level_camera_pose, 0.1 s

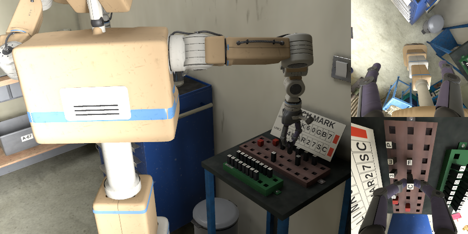R 380 756 1261, 0 100 0, -82 0 -57, 8, tips 0 -11 145, 0 13 146. L -307 470 1490, 0 100 0, 100 0 -9, 126, tips 0 75 146, 0 -74 147. Base. Camera 859, -3 44 90, 100 8 0
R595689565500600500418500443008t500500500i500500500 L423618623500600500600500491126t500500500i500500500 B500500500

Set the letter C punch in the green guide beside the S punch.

R590684561500600500418500443000t500520490i500470484
